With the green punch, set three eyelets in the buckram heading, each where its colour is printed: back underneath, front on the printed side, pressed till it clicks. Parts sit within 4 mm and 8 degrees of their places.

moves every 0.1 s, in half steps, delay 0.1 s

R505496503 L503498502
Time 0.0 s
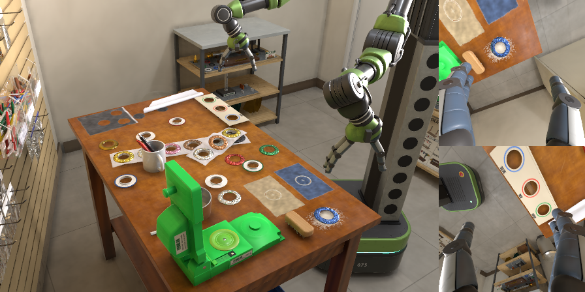C531 R521658667500600500400500501126t500425646i512574647m488574647e582574690 L593656481500600500600500499126t500575645i512426647m488426647e624597552

hold
hold
R505498503
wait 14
R506498499499500502500t500501500i500499500m500499500 L498496503499498502500t500499500i500501500m500501500
R505506482496498509500t500509500i500495500m500495500 L482496505491492506500t500491500i500509500m500509500
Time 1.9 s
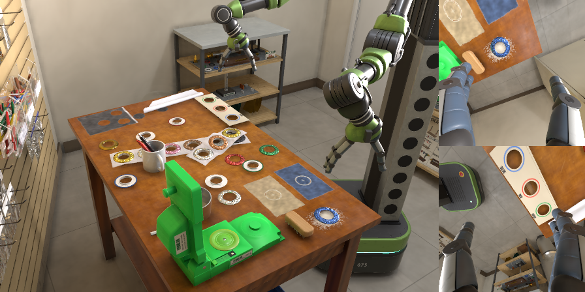C531 R521658667500600500400500501126t500425646i512574647m488574647e582573690 L593656480500600500600500499126t500575645i512426647m488426647e624597552

R502516456494494520500t500505500 L460496507481482514500t500488500i500512500m500512500
R504526417489488536500t500504500i500496500m500496500 L429498514468470524500t500489500i500511500m500511500
R512530382483482548500t500504500i500496500m500496500 L410496518459460533500t500489500i500511500m500511500
R530518365477478557500i500496500m500496500 L404492523460454536500t500489500i500511500m500511500
R549498362472478561500i500498500m500498500 L413488527464454537500t500489500i500511500m500511500
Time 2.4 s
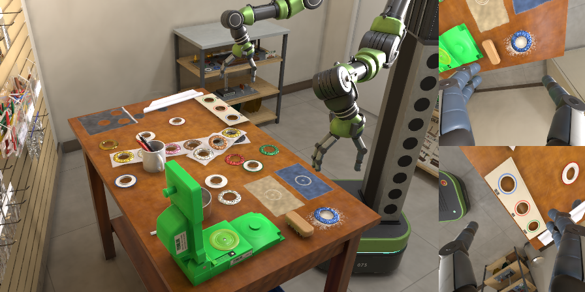C531 R521663650478597492403477494115t500434646i512566647m488566647e593586687 L579656482487597478597517517100t500559646i512442647m488442647e624600558

R564478368470478561500t500514502i500489502m500489502 L420484532467454536500t500489500i500511500m500511500
R589452374465478561500t500505501i500497501m500497501 L421480542469448540500t500489497i500511496m500511496
R609428383461476560500t500497499i500501499m500501499 L420474553472442546500t500489493i500511492m500511492
R616414401463464557500 L424470570478434552500t500488487i500513486m500513486
R609412423471452553500 L433468585484428554500t500492494i500503499m500503499
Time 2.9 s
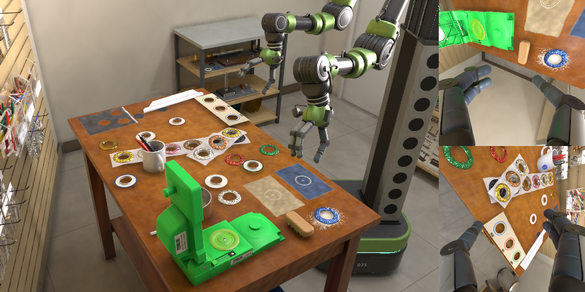C531 R538654620442572462425434490106t500439647i512562648m488562648e624608689 L559652489475581448573551545064t500542641i512460641m488460641e624605569

R596424441483436551500 L445470600493424555500t500489497i500507499m500507499
R583440449496422550500 L457474610503422554500t500497494i500503494m500503494
R577456459508414550500 L470478619511424550500t500493497i500507496m500507496
R577464466514412552500 L482482624518428545500t500485494i500511496m500511496
R579474477518412550500 L492486626524432540500t500502498i500498499m500498499
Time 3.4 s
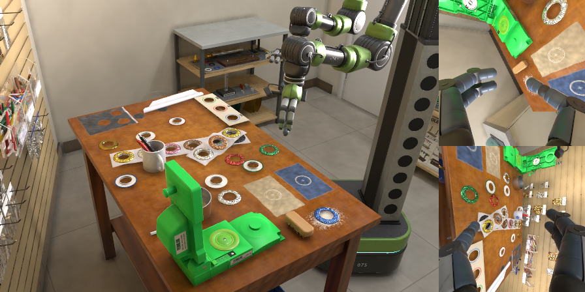C531 R558639607451546426469412465112t500435646i512564647m488564647e643615698 L548646513481571432512570570043t500530632i512470634m488470634e628611582

R582482487521412549500 L499490626529438536500t500505497i500498496m500498496
R580490497523412549500 L507492626533442531500t500510499i500494497m500494497
R578496508526414548500 L509492625536446526500t500504499i500497498m500497498
R575502517529414547500 L512492625536450521500
R572508525531414548500 L515492624539454518500
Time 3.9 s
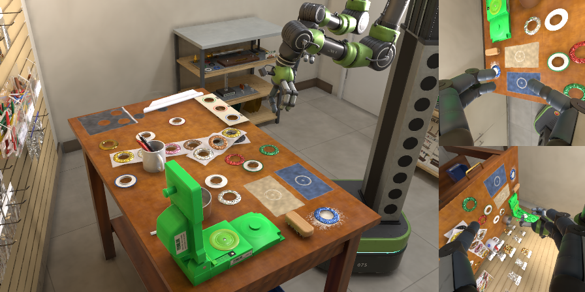C531 R577636605489549414533420450112t500435646i512564647m488564647e648616702 L548644541492582444461549578048t500533630i512468631m488468631e634614591

R565514535533414548500 L518490623540458512500
R556516546536416547500 L520486623541460510500
R548518555539418547500 L523484622542462506500
R539518561541418548500 L525484619543464504500
R531518566542418546500 L526482617543468504500
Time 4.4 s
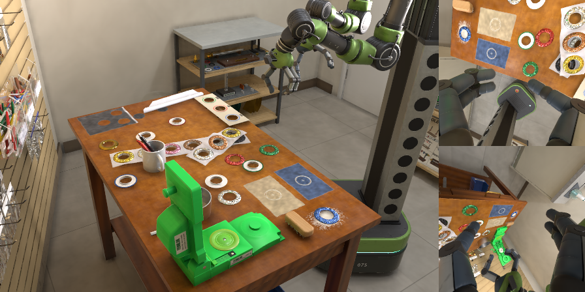C531 R590640614519573434585454473112t500435646i512564647m488564647e652617705 L552642569499595470433522571048t500533629i512468631m488468631e641616596

R522516569544420545500 L528480616542470501500
R508510572546422547500 L524482599536474500500
R498504577549422546500 L518486579529480500500
R489502579550422544500 L512492548519488500500
R488500578550424544500
